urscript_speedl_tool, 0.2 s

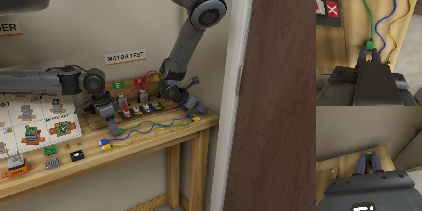R 185 454 886, 74 59 32, 39 0 -92, 19. L -178 457 734, 19 98 8, 39 0 -92, 19. Base. Camera 479, -1 44 90, 100 2 0

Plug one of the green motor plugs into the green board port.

speedl(in_tool([0.067, -0.011, -0.043, 0.33, -0.31, -0.05]), a=5) # right
rq_move(255) # right
speedl(in_tool([0.014, -0.003, -0.122, -0.12, 0.31, -0.16]), a=5) # left
rq_move(255) # left
set_base([0.000, 0.000, 0.00])
